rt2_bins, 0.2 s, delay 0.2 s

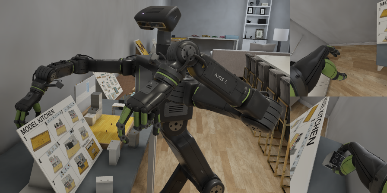R 578 -50 152, 1 1 -100, 77 63 1, 45, tips 15 15 124, 24 75 125, 6 75 125, -10 43 56, -22 42 50. L 302 500 316, -1 0 -100, -98 -17 1, 73, tips 15 -3 125, 24 -91 126, 7 -91 125, -10 -40 66, -21 -39 60. Base. Camera 525 1100 598, -34 -90 -28, -94 35 4

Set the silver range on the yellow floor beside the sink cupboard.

0 128 128 128 128 128 128 176 128 128 128 128 128 128 128 128 128 128 128 128 128 128 128 128 128 128 128 128 128 61 128 128 128 128 128 128 128 128 128 128 128 128 128 128 128 93 117 105
